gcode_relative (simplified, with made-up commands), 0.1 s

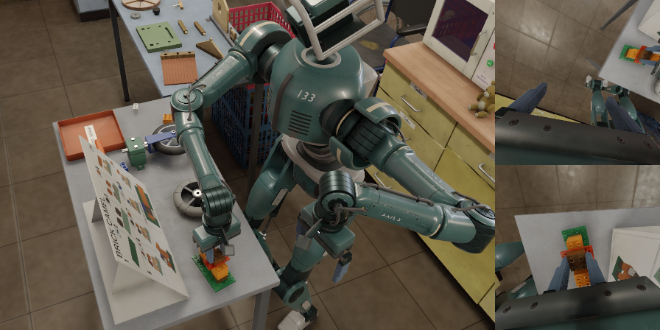R 435 147 95, 0 0 -100, 100 -2 0, 30. L 321 372 278, 0 0 -100, 0 -100 0, 110. Base. Camera 811 729 1129, -43 -55 -71, -82 57 5

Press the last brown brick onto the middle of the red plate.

T1 G91 G1 X-0.2 Y-0.7 Z-4.1 A-0.4 B0.1 C0.0 S19.8
